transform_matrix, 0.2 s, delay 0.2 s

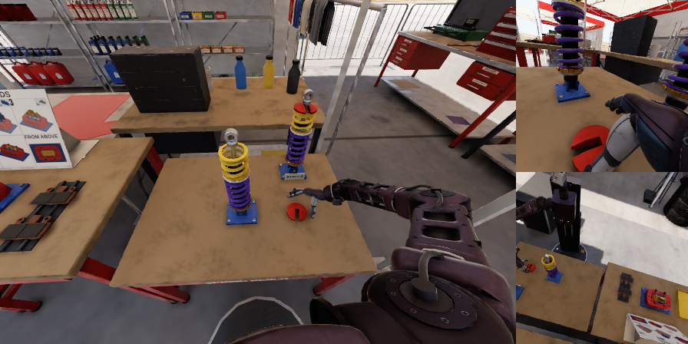R 431 -300 754, -16 56 -81, 89 43 13, 81, tips 13 -21 98, 18 99 99, 3 100 99, -11 101 95, -23 96 80. Base. Head -17 48. Camera 126 -27 1374, 64 -20 -74, -30 -96 0
matrix: -0.425 0.892 -0.156 0.431 0.703 0.434 0.564 -0.300 0.571 0.130 -0.811 0.754; gripper: 0.081; thumb: 0.013 -0.021 0.098; index: 0.018 0.099 0.099; middle: 0.003 0.100 0.099; ring: -0.011 0.101 0.095; little: -0.023 0.096 0.080
base: 0.000 0.000 0.000
head: -0.300 0.831

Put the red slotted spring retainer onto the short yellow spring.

matrix: -0.425 0.892 -0.155 0.426 0.704 0.434 0.563 -0.289 0.569 0.130 -0.812 0.719; index: 0.018 0.102 0.097; middle: 0.003 0.100 0.100; ring: -0.011 0.102 0.095; little: -0.024 0.098 0.078
